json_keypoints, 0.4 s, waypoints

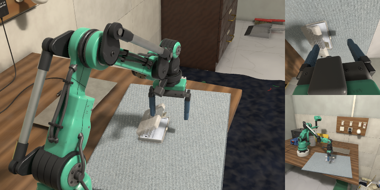R 377 -54 77, 0 0 -100, 16 -99 0, 76. Camera -345 -315 619, 77 36 -54, 40 -92 -4
{"arm": {"points": [377.2, -54.3, 196.6, 368.9, -6.9, 76.6, 384.7, -101.6, 76.5]}}

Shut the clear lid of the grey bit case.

{"arm": {"points": [380.1, -68.6, 169.6, 372.0, -22.1, 49.3, 387.7, -116.8, 50.0]}}
